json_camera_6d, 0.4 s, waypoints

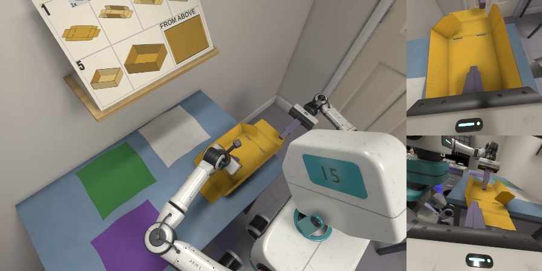R 362 4 1119, -74 64 -18, -66 -68 33, 0. L 142 107 1066, 41 12 90, 66 64 -39, 0. Base. Camera 969, 2 -54 -84
{"right": {"position": [0.362, 0.004, 1.119], "rotation": [-0.090, -0.360, -0.929, -0.662, -0.675, 0.326], "gripper": 0.000}, "left": {"position": [0.142, 0.107, 1.066], "rotation": [0.622, -0.761, -0.185, 0.665, 0.638, -0.388], "gripper": 0.000}, "base": [0.000, 0.000, 0.000]}

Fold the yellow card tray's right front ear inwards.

{"right": {"position": [0.389, 0.033, 1.106], "rotation": [-0.006, -0.370, -0.929, -0.660, -0.696, 0.282], "gripper": 0.000}, "left": {"position": [0.140, 0.110, 1.072], "rotation": [0.625, -0.760, -0.175, 0.666, 0.637, -0.387], "gripper": 0.000}, "base": [0.000, 0.000, 0.000]}
